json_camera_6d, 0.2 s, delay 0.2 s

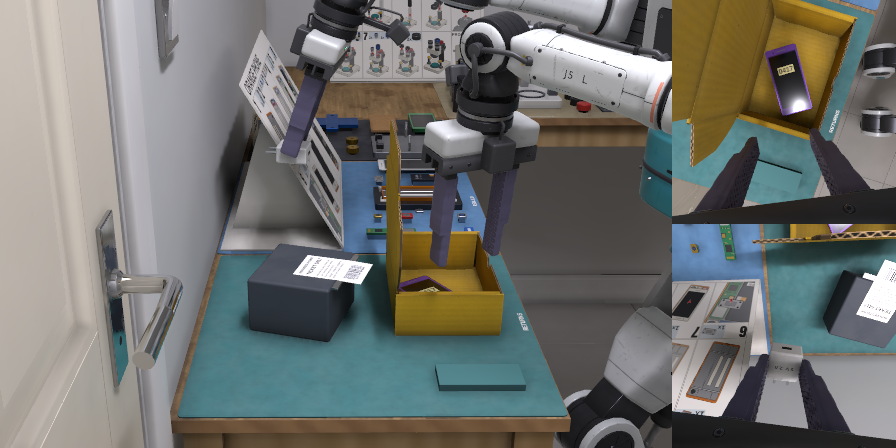R -58 -116 1239, -32 85 41, -17 38 -91, 39. L 159 30 1075, -6 88 48, 90 -16 40, 65. Base. Camera 1355, 0 -92 -39
{"right": {"position": [-0.058, -0.116, 1.239], "rotation": [0.932, 0.363, -0.021, -0.167, 0.377, -0.911], "gripper": 0.039}, "left": {"position": [0.159, 0.030, 1.075], "rotation": [-0.429, -0.451, 0.782, 0.901, -0.160, 0.402], "gripper": 0.065}, "base": [0.000, 0.000, 0.000]}

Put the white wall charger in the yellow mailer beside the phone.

{"right": {"position": [0.030, -0.177, 1.230], "rotation": [0.935, 0.355, -0.025, -0.169, 0.380, -0.909], "gripper": 0.031}, "left": {"position": [0.101, 0.029, 1.006], "rotation": [-0.115, -0.416, 0.902, 0.993, -0.042, 0.108], "gripper": 0.065}, "base": [0.000, 0.000, 0.000]}
